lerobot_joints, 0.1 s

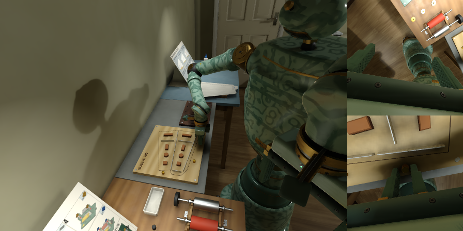R joints 44 62 -78 130 78 -95 138, 290 -250 40, 0 0 -100, -64 -77 0, 22. L joints 140 50 -113 97 160 -123 85, 451 291 443, 0 0 -100, 0 -100 0, 110. Torso joints 353. Base. Camera 678 357 762, -30 -74 -60, -90 43 -8
{"right_j1.pos": 44.2, "right_j2.pos": 62.0, "right_j3.pos": -77.7, "right_j4.pos": 130.1, "right_j5.pos": 78.3, "right_j6.pos": -95.1, "right_j7.pos": 137.7, "right_grip.pos": 20, "left_j1.pos": 139.7, "left_j2.pos": 50.3, "left_j3.pos": -112.8, "left_j4.pos": 96.6, "left_j5.pos": 160.3, "left_j6.pos": -122.7, "left_j7.pos": 85.5, "left_grip.pos": 100, "t1.pos": 353.5, "forward.pos": 0.0, "left.pos": 0.0, "turn_left.pos": 0.0}

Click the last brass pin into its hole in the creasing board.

{"right_j1.pos": 45.3, "right_j2.pos": 67.1, "right_j3.pos": -76.3, "right_j4.pos": 133.1, "right_j5.pos": 81.1, "right_j6.pos": -94.3, "right_j7.pos": 135.4, "right_grip.pos": 57, "left_j1.pos": 139.7, "left_j2.pos": 50.3, "left_j3.pos": -112.8, "left_j4.pos": 96.7, "left_j5.pos": 160.3, "left_j6.pos": -122.7, "left_j7.pos": 85.6, "left_grip.pos": 100, "t1.pos": 353.5, "forward.pos": 0.0, "left.pos": 0.0, "turn_left.pos": 0.0}
